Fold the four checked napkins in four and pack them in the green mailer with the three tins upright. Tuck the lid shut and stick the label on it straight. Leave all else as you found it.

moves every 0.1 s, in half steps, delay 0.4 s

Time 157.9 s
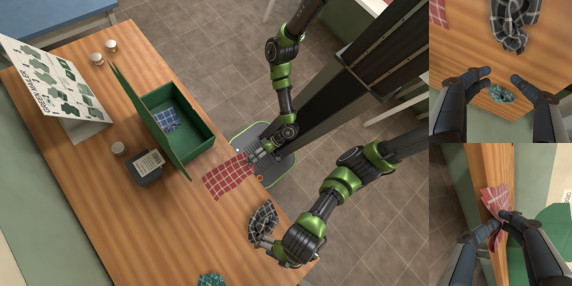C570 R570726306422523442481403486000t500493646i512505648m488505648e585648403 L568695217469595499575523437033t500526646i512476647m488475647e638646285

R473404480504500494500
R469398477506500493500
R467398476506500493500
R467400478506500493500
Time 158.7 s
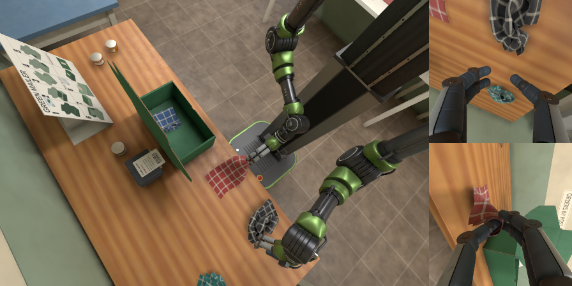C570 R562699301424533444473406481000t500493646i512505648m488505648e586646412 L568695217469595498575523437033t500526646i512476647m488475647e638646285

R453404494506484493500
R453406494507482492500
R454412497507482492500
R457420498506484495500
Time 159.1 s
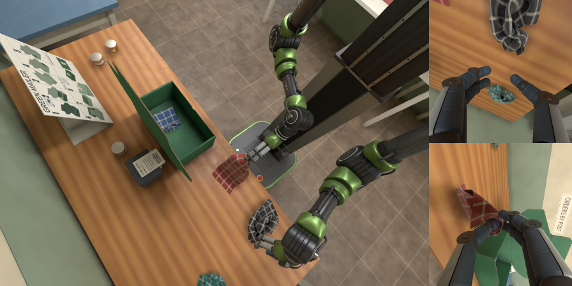C570 R556683298429538441471408475000t500493646i512505648m488505648e590646413 L568695217469595498575523437033t500526646i512476647m488475647e638646285

R464434499506488495500
R471448498505490496500
R482466500
hold
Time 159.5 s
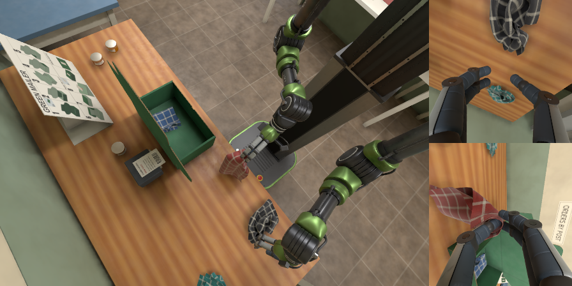C570 R548669297438544436469410468000t500493646i512505648m488505648e594647410 L568695217469595498575523437033t500526646i512476647m488475647e638646285

hold
hold
hold
hold
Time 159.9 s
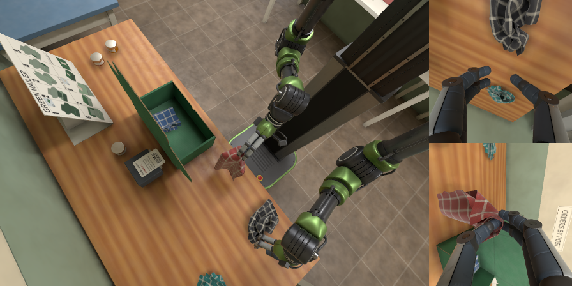C570 R545662296442547434469412465000t500493646i512505648m488505648e595647406 L568695217469595498575523437033t500526646i512476647m488475647e638646285

hold
hold
hold
hold
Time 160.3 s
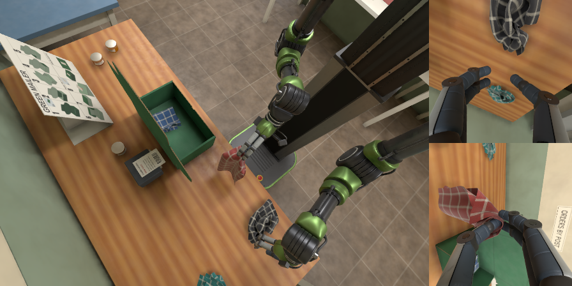C570 R545662296441547434469412465000t500493646i512505648m488505648e595647406 L568695218469595498575523437033t500526646i512476647m488475647e638646285

hold
hold
hold
hold
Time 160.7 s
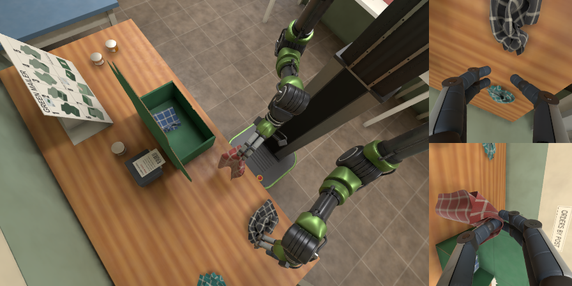C570 R545662296441547434469412465000t500493646i512505648m488505648e595647406 L568695217469595498575523437033t500526646i512476647m488475647e638646285

hold
hold
hold
hold
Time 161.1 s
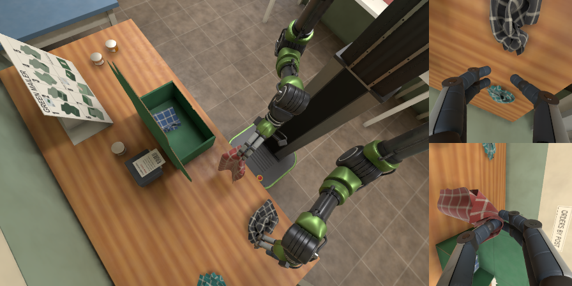C570 R545662296441547434469412465000t500493646i512505648m488505648e595647406 L568695217469595498575523437033t500526646i512476647m488475647e638646285

hold
hold
hold
hold
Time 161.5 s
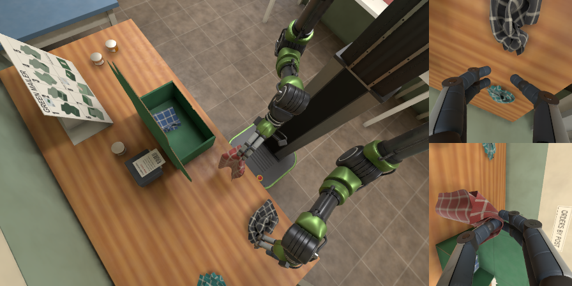C570 R545662296441547434469412465000t500493646i512505648m488505648e595647406 L568695217469595498575523437033t500526646i512476647m488475647e638646285

hold
hold
hold
hold
